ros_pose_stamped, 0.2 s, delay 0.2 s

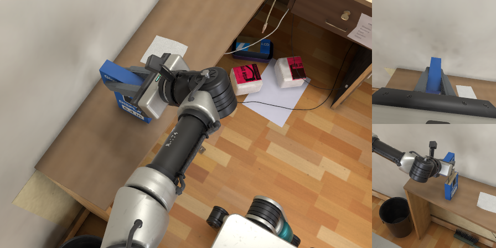R 637 -242 861, 82 1 -57, 1 -100 0, 30. Camera 323 47 1625, 16 -33 -93, -87 -50 3
pose: {position: {x: 0.6369, y: -0.2416, z: 0.8610}, orientation: {x: -0.887, y: -0.003, z: -0.462, w: 0.004}}
gripper: {position: 0.0296}

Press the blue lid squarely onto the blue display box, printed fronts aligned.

pose: {position: {x: 0.6369, y: -0.2644, z: 0.8580}, orientation: {x: -0.888, y: -0.001, z: -0.460, w: 0.000}}
gripper: {position: 0.0237}
